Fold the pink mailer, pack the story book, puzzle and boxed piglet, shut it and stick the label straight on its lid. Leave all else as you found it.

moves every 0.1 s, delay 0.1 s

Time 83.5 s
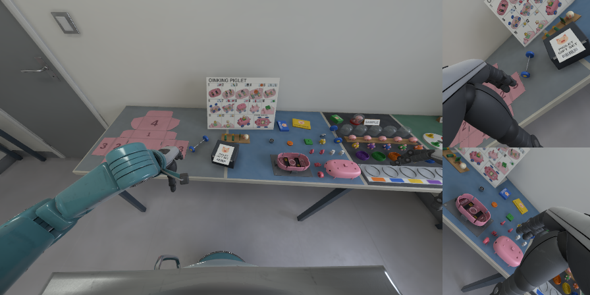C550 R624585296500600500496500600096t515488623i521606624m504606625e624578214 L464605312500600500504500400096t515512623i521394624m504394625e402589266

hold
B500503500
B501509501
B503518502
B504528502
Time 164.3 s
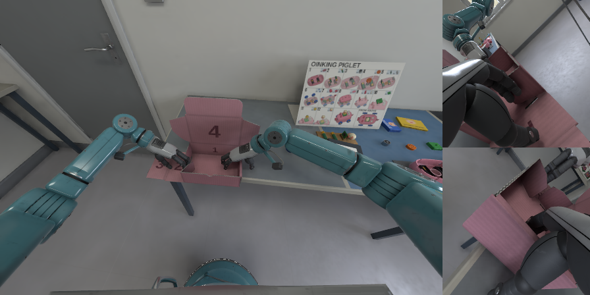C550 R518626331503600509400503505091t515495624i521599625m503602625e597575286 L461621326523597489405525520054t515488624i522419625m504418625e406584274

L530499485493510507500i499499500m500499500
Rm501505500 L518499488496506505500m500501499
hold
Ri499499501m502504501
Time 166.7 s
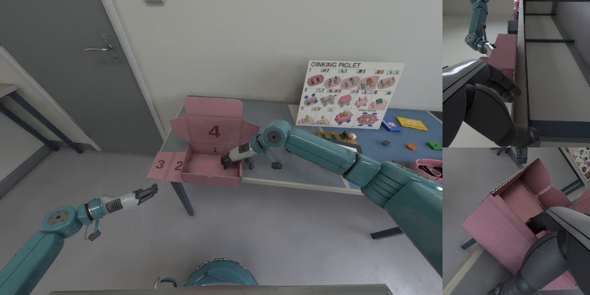C550 R517626331503600508400503505090t515495624i521599626m505601625e597575287 L429637310522558579407537499055t515488624i521418625m504418625e400597207

Ri500503499 L506523527503498500500
Rm501495501 L506518527
L501498519500500499500
L494476509499500498500e484491504
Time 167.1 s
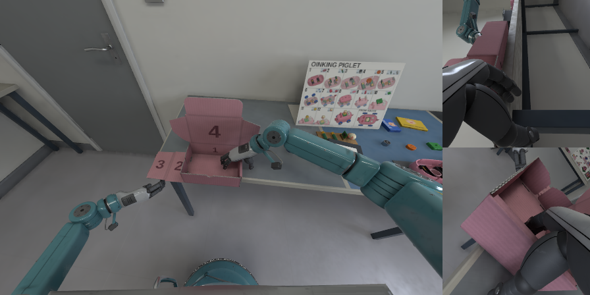C550 R517626331503600508400503505091t515495624i521600625m505600625e597575286 L431643319521555581407537499055t515488624i521418625m504418625e405602215

Rm500495502 L492464504497502497500e476484501
Ri501501499 L496462504495503496500m500500501
Rm500494502 L502462506493504495500
Ri501500500 L508463507491506494500
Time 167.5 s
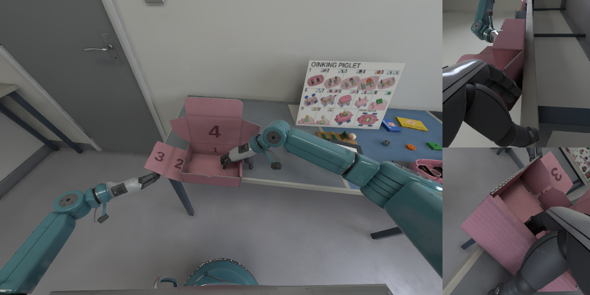C550 R517626331503600508400503505091t515495624i521601624m505600625e597575287 L430627321527559576409542500055t515488624i521418625m504419626e395596218

Ri500499501 L516467507491508493500
L523471506491509493500
L527475506490509494500
Ri500498500 L529477507490509495500m500499499
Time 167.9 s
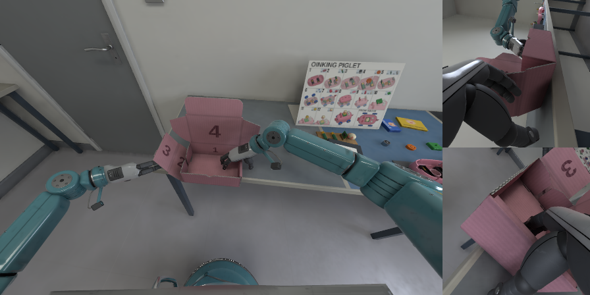C550 R517626331503600508400503505090t515495624i521601625m504599625e597575287 L439614323542565564414551504054t515488624i521418625m504419626e390592227

L531481508489509495500e497494531
Rm500495502 L534484509488508496500
Ri500498501 L535489509487508498500m499498500
Rm500496503 L534493509488508500500
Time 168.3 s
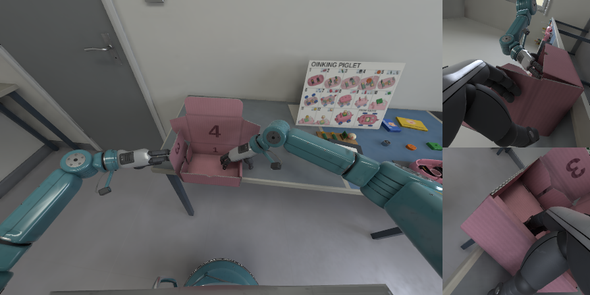C550 R517626331503600508400503505090t515495624i521600625m504599625e597575287 L453607326552572546418557505054t515488624i521419625m504418625e390590241

L522497507493505500500m500500501
L509500503
Li500495500
Ri500501500 L501502501500500500500i500494501
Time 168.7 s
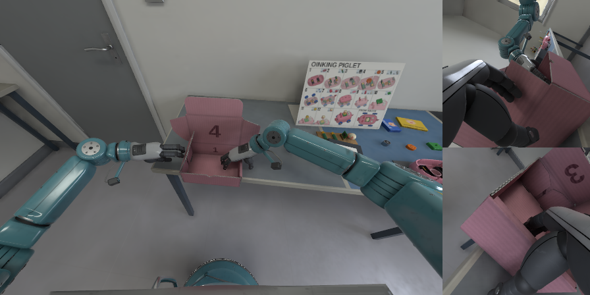C550 R517626331503600509400503505089t515495624i521598626m504599626e597575287 L459606327554574539418557505053t515488624i521423625m504418626e392590247

Li500493501
Rm501497501 L503502502i500492501
L511505506497502502500
L518509511495505505500i501492500
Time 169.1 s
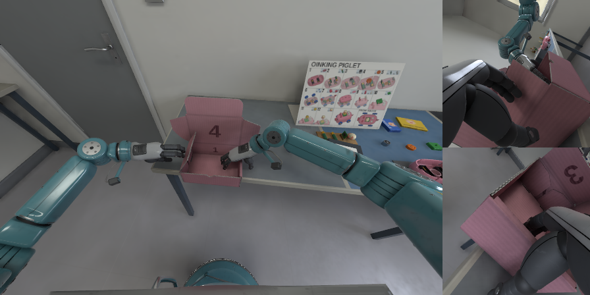C550 R517626331503600509400503505090t515495624i521600626m504599625e597575287 L460606328554576537418557506054t515488624i521420626m504418626e393590249

L520515513495505510500
L518519513496503513500
Rm500497502 L512521515497502514500
L507521516498501513500i500501500
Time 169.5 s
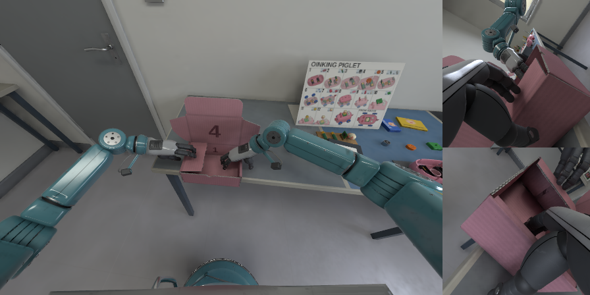C550 R517626331503600509400503505090t515495624i521600626m504599625e597575287 L467612333545584529411545507058t515488624i522413625m504418626e397589257

Ri500499499 L503521517499501511500i500502500
L501520517500500510500i500503500m500501499
L499514511i500504500
L499506505500500503500i499505500
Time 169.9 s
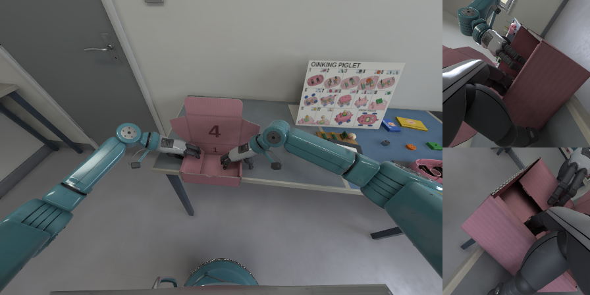C550 R517626331503600509400503505090t515495624i521599625m504600625e596575287 L467621339532591527405531508057t515488624i522414625m504417625e402587266

L499502502500500501500i499505500m500502500
Ri500501501
L500502501500500501500t500497500i500501500m500500501
Rm501497501 L504502502501503506500t500495500i500499500m500499500
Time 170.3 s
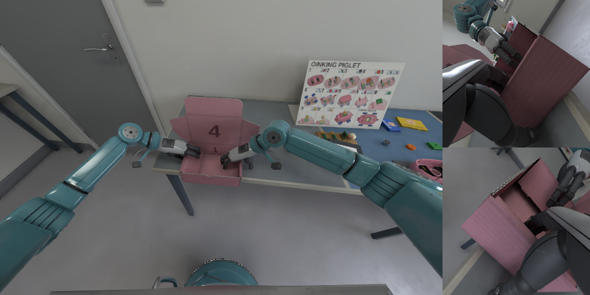C550 R517626331503600509400503505090t515495624i521600625m504600625e597575287 L467621339531591527405530508056t515488624i521416625m504418625e402587267

Ri500499500 L508503504502506511500
L509503505502504511500t500496500
L507503504501500509500t500496500
L505503504501499507500
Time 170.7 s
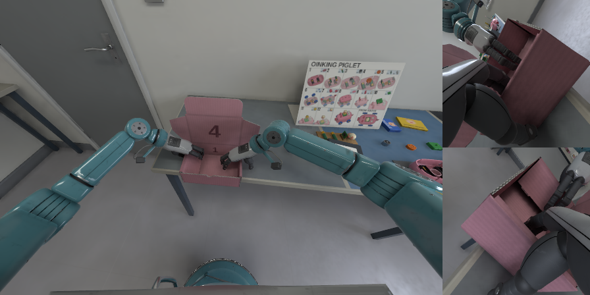C550 R517626331503600508400503505090t515495624i521600625m504600625e597575287 L470622341519594528402516513052t515483624i521414625m504417625e405584272

L503503505501499505500t500497500
Ri499498500m501497502 L501503505502498504500t500497500
L499504505502498504500
L498505504t499497500
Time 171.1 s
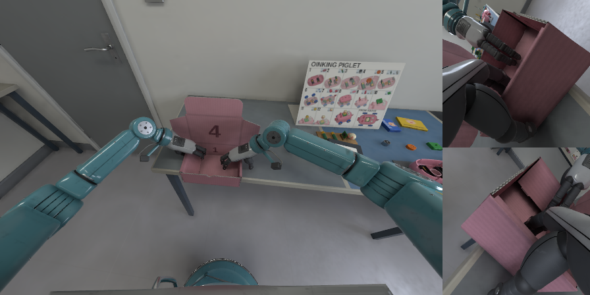C550 R517626331503600508400503505090t515495624i521600625m504600625e597575287 L470623342513595530401510512050t516480624i521414625m504417625e406584273

L498507504501500501500i500501500
L498507503t500497500
L498506502501500500500t500497500
Ri500499501 L498505501
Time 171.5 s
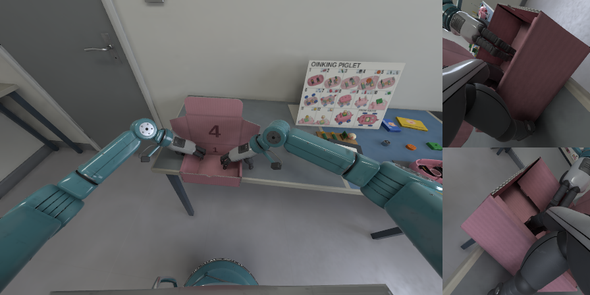C550 R517626331503600508400503505090t515495624i521599625m504600625e597575287 L469625343511594531401508512047t515477624i521413625m504417625e406584273

L497504501t500497500
Rm501496502 L497503501
L497503501t500497500
Ri501499500 L497502501500500498500t500497500
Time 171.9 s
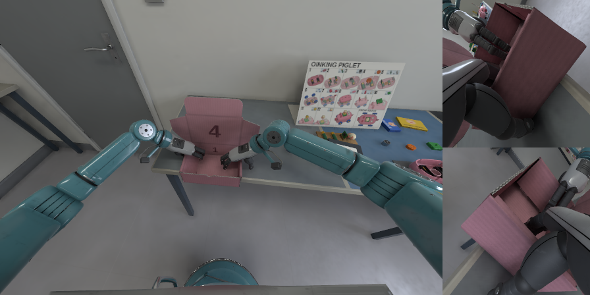C550 R517626331503600508400503505090t515495624i521599626m504600625e597575287 L468626343511594532401508511044t515474624i521414625m504416625e406584272

L497500502500501497500
L496500502500502496500t500497500
Rm500496502 L497499502499502496500i500501500
L497499501499501496500t500497500i500501500m500500501
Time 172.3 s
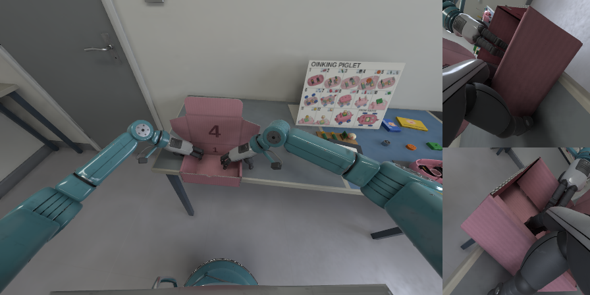C550 R517626331503600508400503505090t515495624i521599626m505599625e597575287 L467626343517593531402514513041t516470624i521413625m504416625e405585271

L497498501500501496500m500500501
L497500501500501497500m500501500
Lt500498500i500501500m500501499
Li500501500
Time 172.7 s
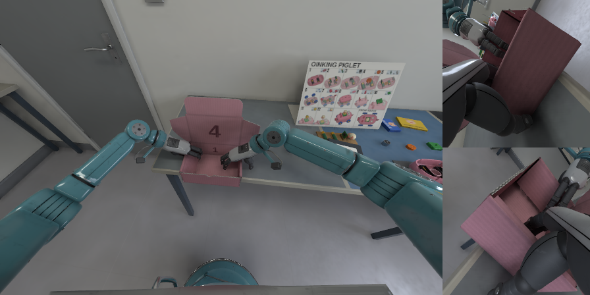C550 R517626331503600508400503505090t515495624i521599626m504599625e597575287 L466625344522593531403518515039t516468624i521412625m504415626e405585271

Ri501500500
Lt499498500
Lt499498500m500501500
Lm500501500
Ri499500500 Lt500498500m500501500
Lt500512500i500514500m500511500
L501500500499500501500t500517500i500517500m500513500
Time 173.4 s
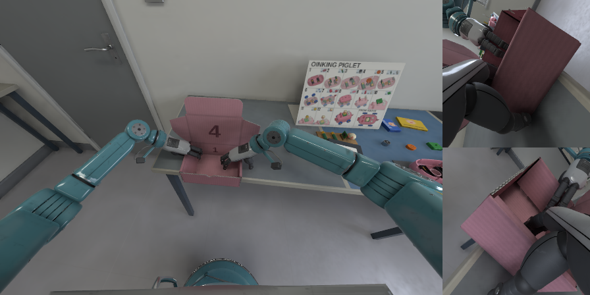C550 R517626331503600508400503505090t515495624i521599625m504599625e597575287 L466625344521593531403518515036t515467625i521414625m504417625e405585271

L503499499i500517500m500514500
L504498499499499501500t500508500i500512499m500509499
L504498499500499502500t500502500
L503498499e498496502
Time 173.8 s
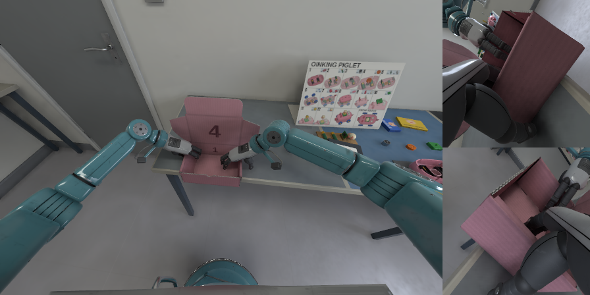C550 R517626331503600509400503505090t515495624i521599625m504599625e597575287 L468624343519593530402516514037t515481625i521429625m504430625e405585271

L503499500499500501500m500498500
L503499500499499501500i499502499m500495501
L504499499499499502500i499501500m500495501
L503499499i499499500
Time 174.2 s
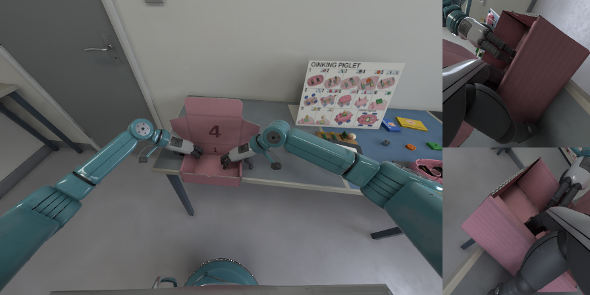C550 R517626331503600509400503505090t515495624i521599625m504599625e597575287 L469624342517594530402514512038t515481625i521430625m504427625e405584272

L503498499500500502500i500499500m500498500
Rm500497501 L504499499i500499500
L504499499499499501500i501499500
Li501498500
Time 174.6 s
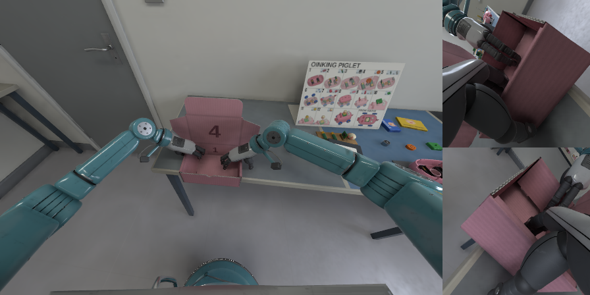C550 R517626331503600508400503505090t515495624i521599625m504599625e597575287 L471623342515594529401512512041t515482625i520428625m504425625e405584273

Ri501500500
hold
Li500499500
Lt501497499
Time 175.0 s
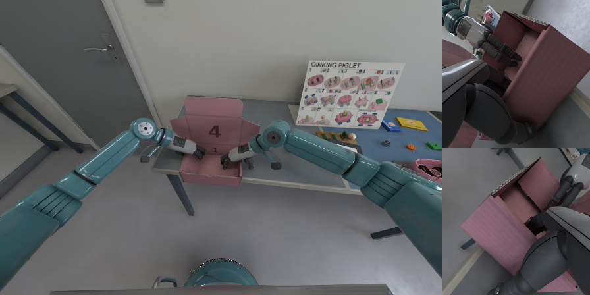C550 R517626331503600508400503505090t515495624i521599625m504600625e597575287 L471623342514595529401512511042t515483625i521426625m504425625e405584273

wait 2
Lt501497500
Lt501496500
L501501500
Rm500496502 Li500501500
Ri501500500
Lt501495500
hold
L501501501500500501500t500498500i500499500m500505500
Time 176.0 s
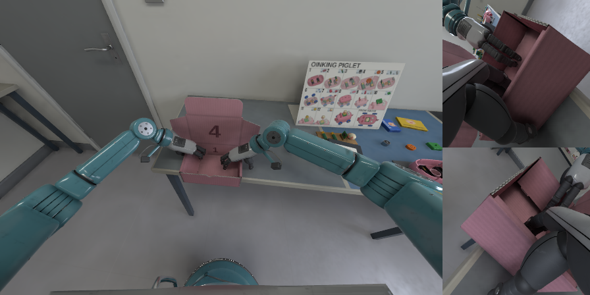C550 R517626331503600508400503505090t515495624i521599625m504599625e597575287 L471623341515595529401512511042t515483625i521425625m504425625e405584273

L500502503501499503500t500499500
Rm500497502 L500504504502499503500m500505500
L498506505t501492499i500504500m500502500
L497507504501500501500t502477495i500514498m500506498
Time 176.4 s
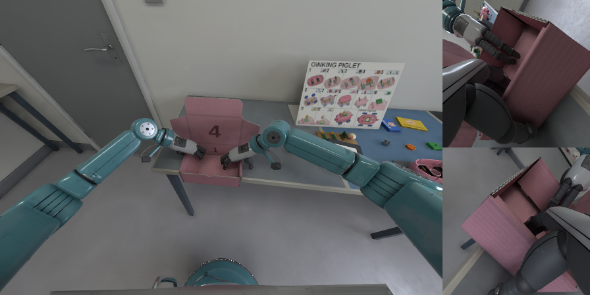C550 R517626331503600508400503505090t515495624i521599625m504600625e597575287 L471623342511594531401508511041t515483625i521424625m504429626e405583273

L497507502t503464488i499522494m500510496
L499506501t503464486i499522493m500512495
L501505500500500499500t504465485i499519493m500511496
L501505500t504467486i500520493
